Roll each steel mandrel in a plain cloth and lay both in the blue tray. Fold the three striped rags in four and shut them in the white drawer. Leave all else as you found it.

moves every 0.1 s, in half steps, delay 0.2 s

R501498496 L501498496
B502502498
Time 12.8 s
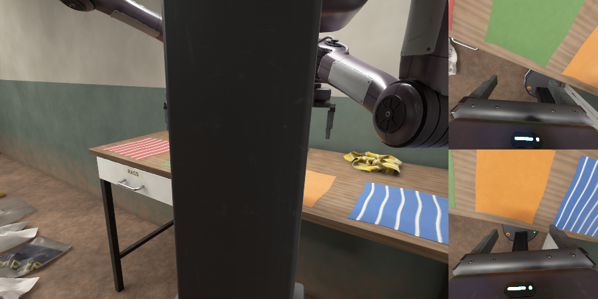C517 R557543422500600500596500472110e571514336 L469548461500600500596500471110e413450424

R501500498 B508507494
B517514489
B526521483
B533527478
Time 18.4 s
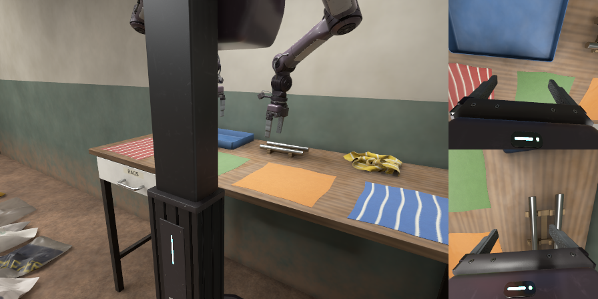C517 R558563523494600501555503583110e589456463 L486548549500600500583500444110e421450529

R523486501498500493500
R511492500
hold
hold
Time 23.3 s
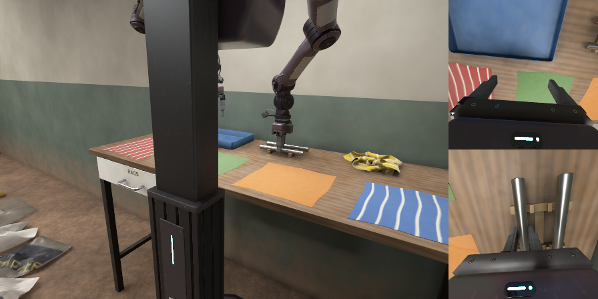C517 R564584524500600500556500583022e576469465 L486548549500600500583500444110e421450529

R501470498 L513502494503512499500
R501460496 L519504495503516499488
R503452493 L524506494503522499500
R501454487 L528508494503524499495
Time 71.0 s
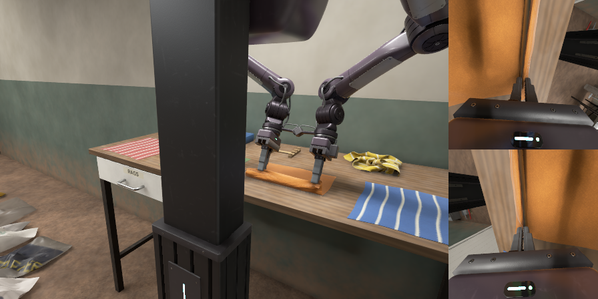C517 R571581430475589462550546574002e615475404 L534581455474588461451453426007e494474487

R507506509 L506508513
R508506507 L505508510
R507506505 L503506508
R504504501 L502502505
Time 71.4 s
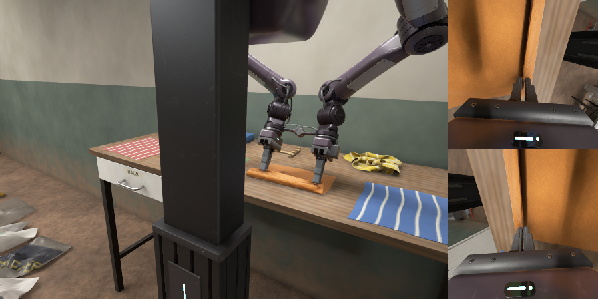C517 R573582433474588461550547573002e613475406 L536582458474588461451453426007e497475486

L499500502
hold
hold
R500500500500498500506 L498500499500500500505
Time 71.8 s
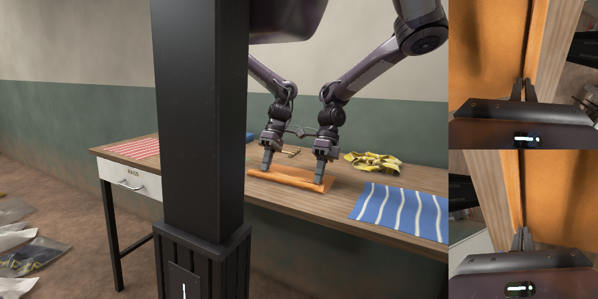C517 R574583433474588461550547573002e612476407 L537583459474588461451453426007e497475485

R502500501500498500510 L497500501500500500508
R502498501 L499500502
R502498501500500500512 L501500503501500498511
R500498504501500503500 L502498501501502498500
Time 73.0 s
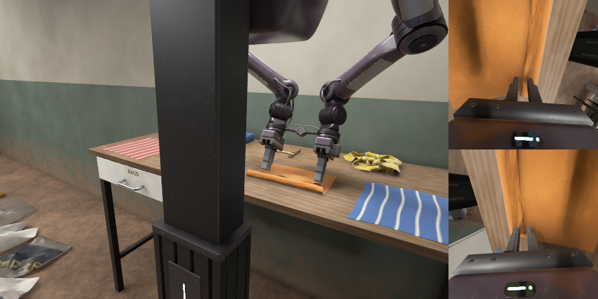C517 R576582437475589463549545575014e613474407 L538582462475590463450456426018e497473486

R500478506514500493500e521480491 L504478506514500491500
R493480502514500491500 L500482500515500489500
R484484498518500488500 L494486489518500488500
R473490492523500485500 L488490480521500485500
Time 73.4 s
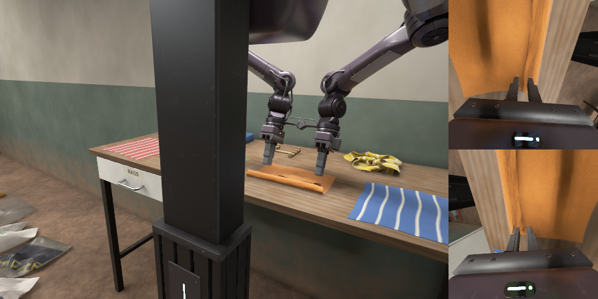C517 R576577439481594472552533579014e618470404 L539577463482595473447467422018e491470490

R468494488526500484500 L484492474524500484500
R465494484524500484500 L483494472526500484500
R467494487524500484500 L485494473523500485500
R474494490520500488500 L489496479518500488500
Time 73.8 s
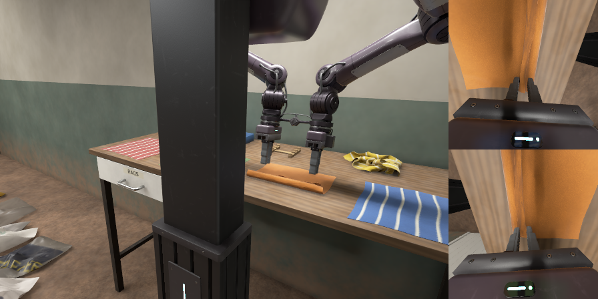C517 R570576436493599489555513583014e621470399 L536576459493599490444488418018e484469493

R483496493512500492500 L493498486512500492500e497498501
R493498497506500496500 L497498492506500496500
hold
hold
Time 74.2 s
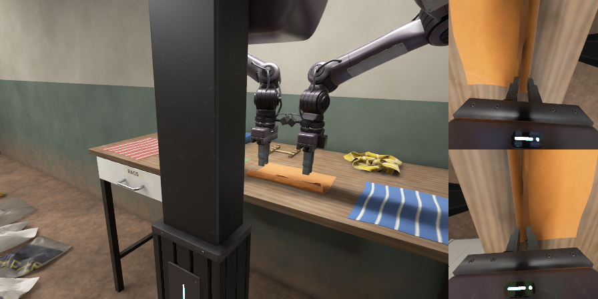C517 R566575435500600500555500583014e621471399 L535575455500600500444500417018e482469493

hold
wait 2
L497498497
hold
hold
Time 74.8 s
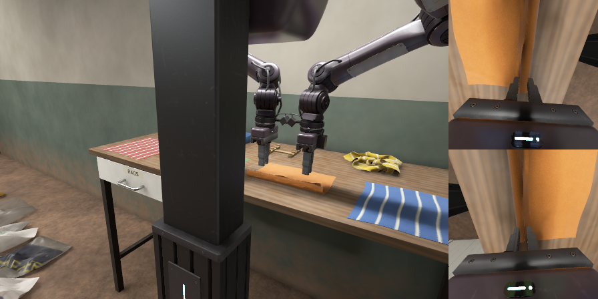C517 R566575435500600500555500583014e621471398 L535575455500600500444500417018e482469493

hold
R498500495500500500497 L497502497500500500494
R495504491500500500495 L496504494500498500492
R492508488 L494508489
R490510487 L493510486
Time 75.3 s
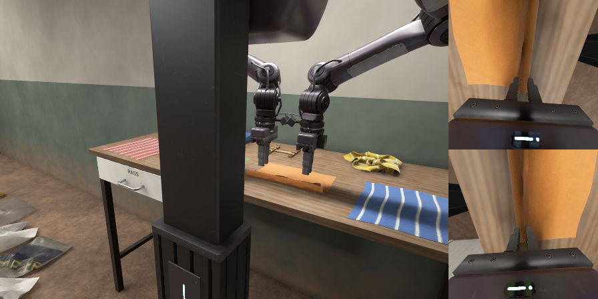C517 R565575435499600500555500583014e621472398 L535575455500600500444500417017e482470493

R491514486 L493512486
R492514488501502498500 L494514489
R495514491 L495516491
R496514494500500500500 L497514497
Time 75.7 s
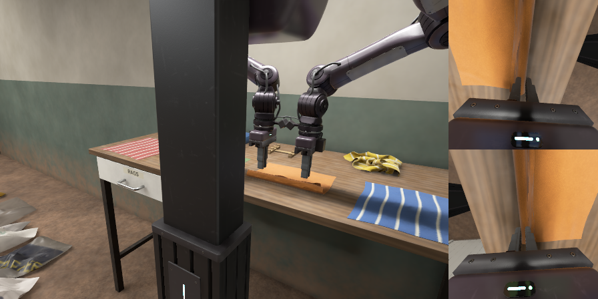C517 R564578432500600500555500583009e620474398 L533578453500600500445500417009e482472492

R497510497 L499510497
R498506499 L499506497
hold
hold
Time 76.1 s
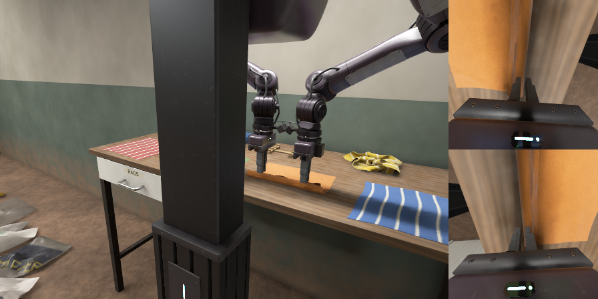C517 R563581432500600500556500583009e619475398 L533581452500600500445500417009e482473491

hold
R499500497 L499500497
R501504498 L499502497
R501506498
R498506499 L498502499
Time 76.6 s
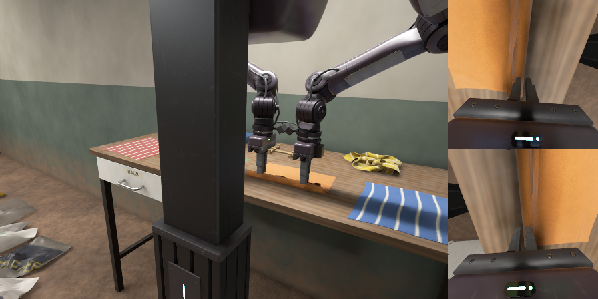C517 R563581431500600500556500583009e619475397 L533581452500600500445500417009e482473491

R498506499
hold
R499506497 L499502497
R499504497
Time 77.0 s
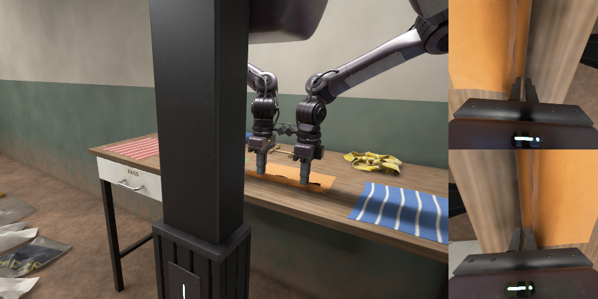C517 R563582432500600500556500583009e619476398 L533582452500600500445500417009e482473491

hold
L500502500
hold
hold
hold
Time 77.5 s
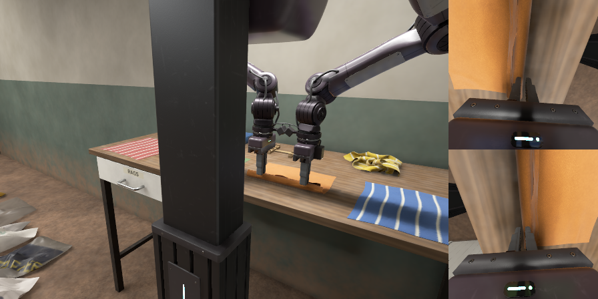C517 R563582432500600500556500583009e619476398 L533582452500600500445500417009e482474491

R503504503 L503502503
R505504509 L505502509
R506502511 L508502512
R509504510 L508500512
R509504510 L506502511
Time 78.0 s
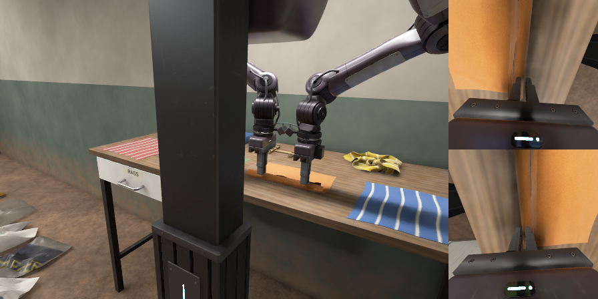C517 R564582433500600500556500583009e619475398 L534582453500600500445500417009e482473491

R507502509 L506502511
R507502509 L506502511
R509502510 L506500511
R509502510 L506500511
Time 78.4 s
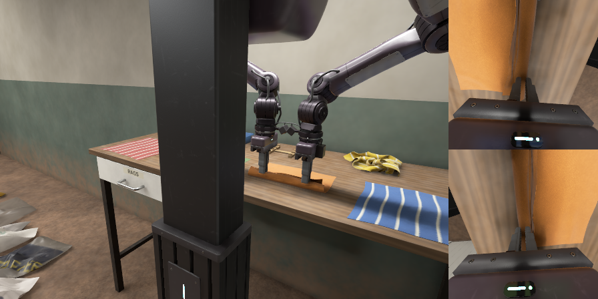C517 R566582436500600500556500583009e619475398 L536582456500600500445500417009e483473491

R509504510 L508502512
R508504512 L508502512501500498497
R507504509 L506502511
R507504509 L506502511500500500495
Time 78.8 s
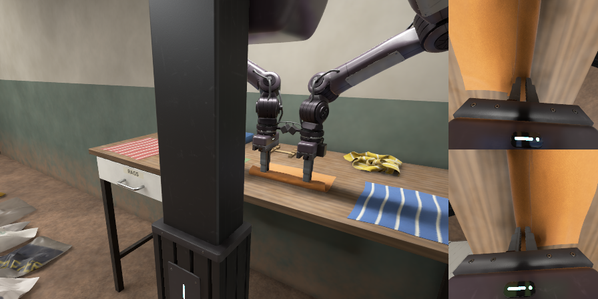C517 R568582438500600500556500583009e619474399 L537582459500600500445500417010e483472491

R508504512 L508502512
R508504512 L507502514
R505502509 L506502511500500500508
R503502503
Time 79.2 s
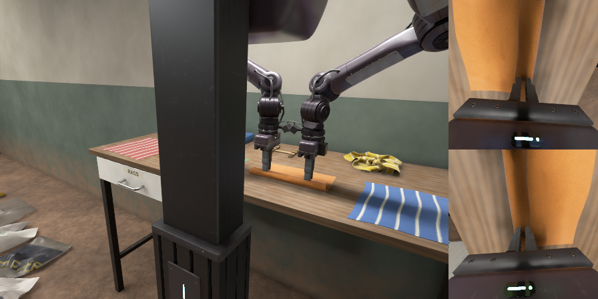C517 R569582441500600500556500583008e619474400 L539582461500600500445500417002e484472492

hold
L497502501
hold
hold
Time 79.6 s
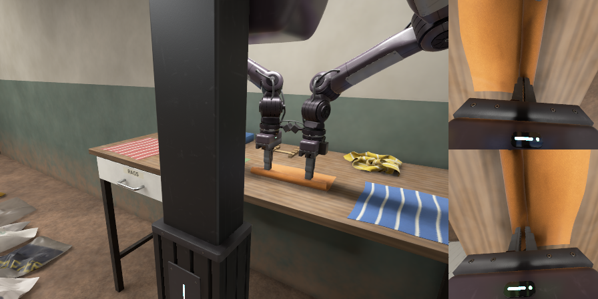C517 R570582442500600500556500583009e618474400 L540582463500600500444500417009e484472492

hold
R501498498 L498496499
R500490496500500500503 L496490499502500501503
R495486491 L493486491
R490484483501500498505 L490484483501500498505
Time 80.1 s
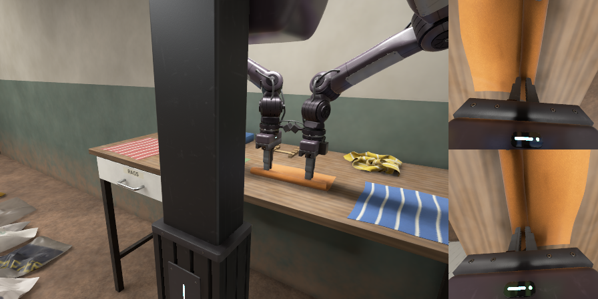C517 R570582442500600500556500583009e619473400 L540581463500600500444500417009e484472492

R484490474 L482490474
R480498469 L479498470502500501500
R484508474 L484508476
R491514486 L490514487
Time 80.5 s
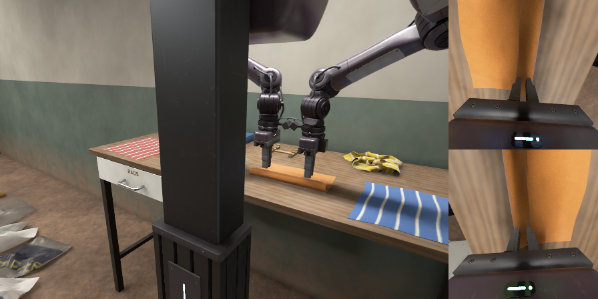C517 R568579439501600500556500583014e620474398 L537579459501600500444501417014e482472492

R496514494 L496514494
R498510499 L499510497
hold
hold
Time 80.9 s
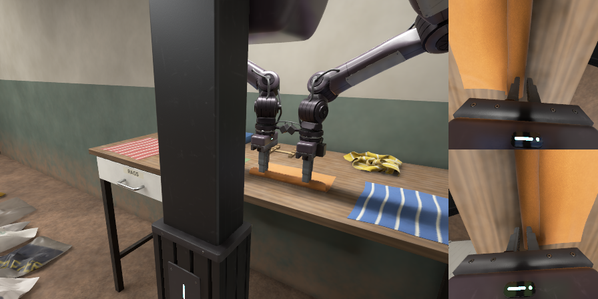C517 R566582436500600500556500583014e619475398 L536582456500600501444501417014e482473491

R499502497 L498502499
hold
hold
hold
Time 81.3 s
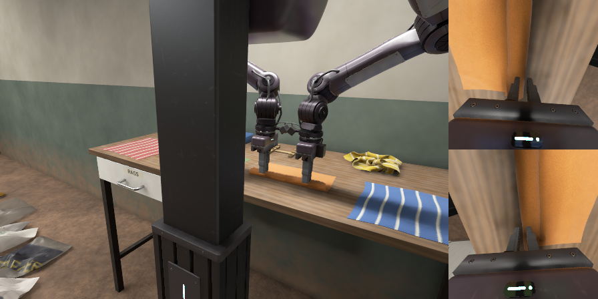C517 R566582436501600500556499583014e619475398 L536582456500600501444501417014e482473491

R501504498
hold
hold
R503504503 L503502503
R507504509 L505502509
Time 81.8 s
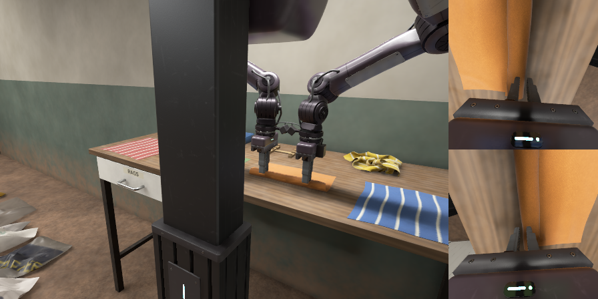C517 R566582436500600500556499583013e619475398 L536582456500600501444501417015e482473491

R508504512 L507502514
R510504513 L507502514
R510504513 L507502514
R508502512 L508500512
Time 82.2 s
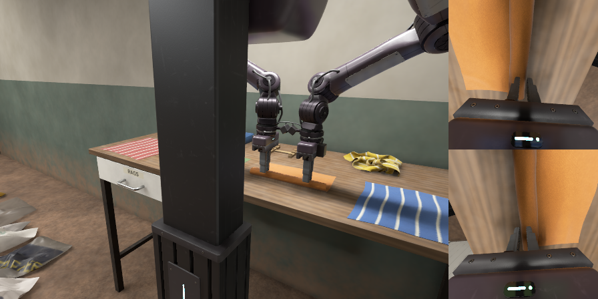C517 R568582438500600500556499583013e619475399 L537582459500600501444501417015e483473491

R509500510 L508500512
R508500512 L508500512500500500497
R510502513 L507502514500498500509
R510504513 L509504514
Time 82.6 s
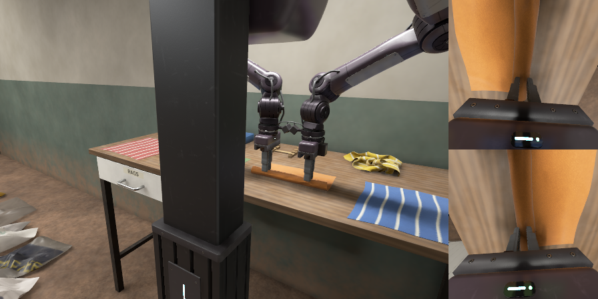C517 R570582441500600500556500583014e618475399 L539582461500600501444500417015e484473491

R512504513 L509504514
R510504513 L509504514
R508504512 L507504514
R509504510 L506502511
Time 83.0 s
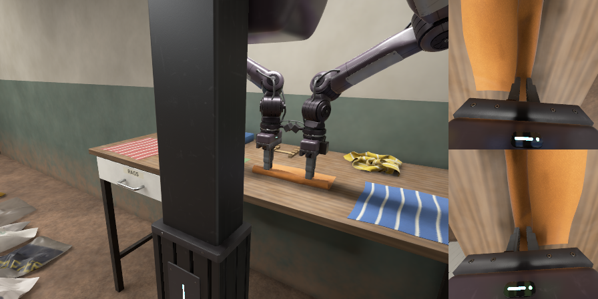C517 R572582444500600500556500583014e618474400 L541582464500600500445500416014e485472491

R509502510 L506502511
R508502512 L507502514
R510502513 L507502514
R510500513 L508502512
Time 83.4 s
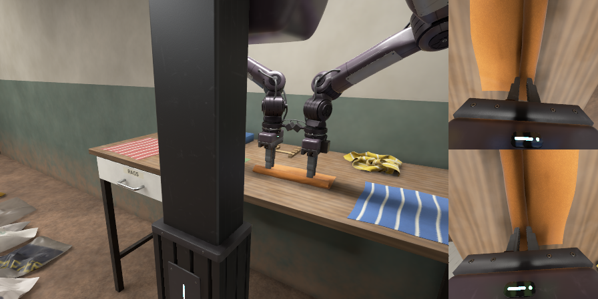C517 R573582447500600500556500583014e618474401 L543582467500600500445500416014e485472491

R509502510 L508502512
R507502509 L506500511
R504500506 L502500505
hold
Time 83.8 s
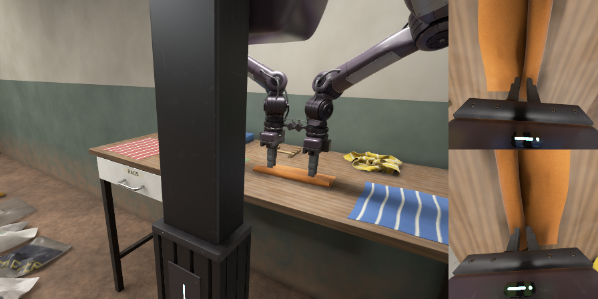C517 R576582450500600500556500583013e617473402 L545582470500600500445500416014e486472491

hold
hold
L500498500
R499496497 L500496500
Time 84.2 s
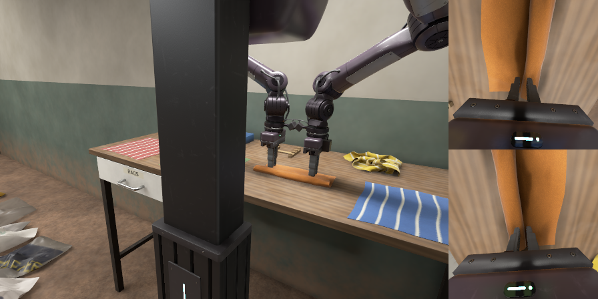C517 R576582451500600500556500583014e617473402 L545582471500600501445500416014e486472491

R499492497 L498492499
R497486497 L495486496
R493482491 L495484491
R490486483 L490486483500502500500
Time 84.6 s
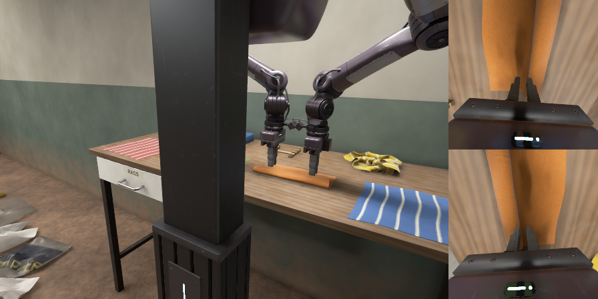C517 R576581450500600500556500583014e618473402 L545580471500600501445500416014e486471492

R484492474 L484492474
R479496470 L482498469
R479500470 L480500469
R484504476 L484504476
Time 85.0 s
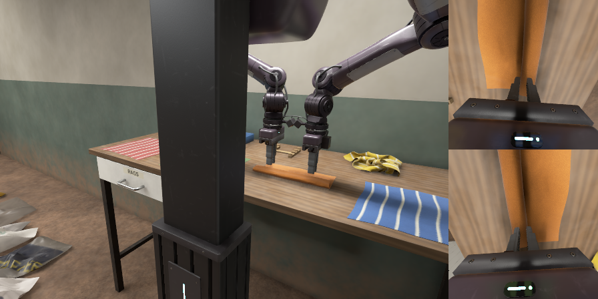C517 R573579447500600500556500583014e619472401 L543579467500600501444500417014e485471492

R490510487 L492510488
R496514494 L498514495
R499512497 L499512497
R499506497 L498506499
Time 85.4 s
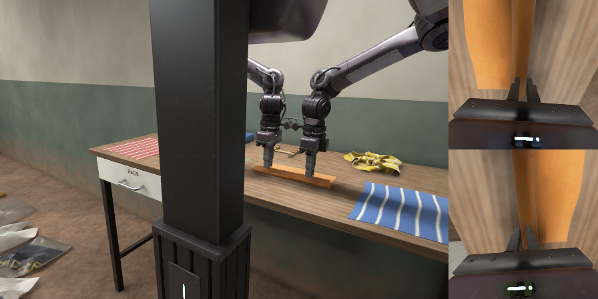C517 R571581443501600500556500583014e619474399 L540581463500600501444500417014e483473491

hold
hold
L499500497
R500500500
R500502500
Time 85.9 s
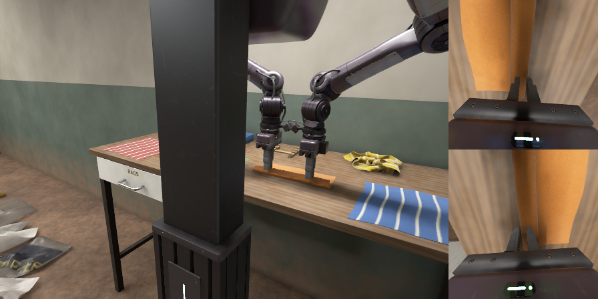C517 R570582442500600500556500583014e618475399 L540582463500600501444500417014e483473491

L498500499
L498502499
R503502503 L503502503
R505502509 L505502509
